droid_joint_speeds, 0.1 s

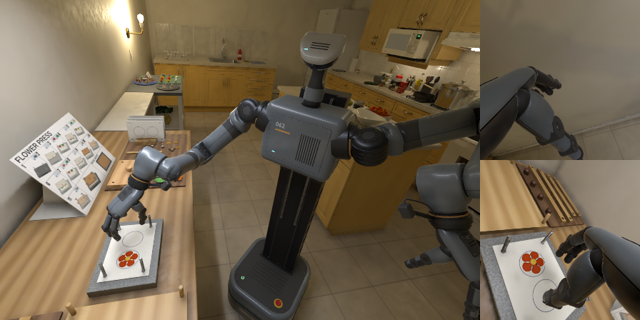R joints 21 37 -13 107 23 -83 34, 620 -296 981, 2 1 -100, 99 -13 1, 62, tips 17 7 124, 27 86 125, 6 85 124, -13 40 66. L joints 60 136 -60 130 -97 71 -99, 379 444 1116, -1 -1 -100, -50 -87 1, 96, tips 17 13 122, 29 -106 123, 6 -107 125, -18 -107 121. Torso joints 695. Camera 839 223 1548, -72 -45 -53, -57 82 8

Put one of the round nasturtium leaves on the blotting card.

[-0.71, 0.19, 0.52, 0.61, 0.13, -0.09, -0.08, 0.36, 0.001, 0.009, 0.000, 0.000, 0.000, 0.000, 0.000, 0.000, 0.000, 0.002, -0.002, 0.012, -0.01, -0.01, -0.01, -0.02, -0.01, -0.01, -0.01, 0.00, 0.000, 0.000, 0.000, 0.000, 0.000, 0.000, 0.000, 0.000, 0.000, 0.000, 0.000, 0.000, 0.000]
